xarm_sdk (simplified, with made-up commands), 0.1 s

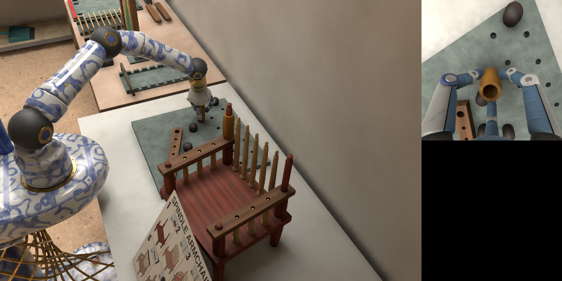R 634 249 73, 12 23 -97, 52 -85 -13, 30, tips 0 -24 146, 19 11 147, -19 12 147. Base. Camera 222 -918 1064, 26 68 -68, 93 -37 -1
arm.set_servo_cartesian([633.5, 248.8, 73.3, -172.2, -12.8, 29.6])
arm.set_gripper_position(180)
arm.move_thumb(0.0, -24.5, 146.2)
arm.move_index(19.0, 11.1, 146.7)
arm.move_middle(-19.5, 11.6, 146.8)
base.move(0.0, 0.0, 0.0)

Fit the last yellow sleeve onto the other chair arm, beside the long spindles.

arm.set_servo_cartesian([633.5, 249.0, 73.4, -172.2, -12.8, 29.6])
arm.set_gripper_position(83)
arm.move_thumb(0.0, -19.1, 144.2)
arm.move_index(12.0, 6.6, 143.2)
arm.move_middle(-11.6, 7.1, 143.3)
base.move(-0.1, -0.1, 0.0)
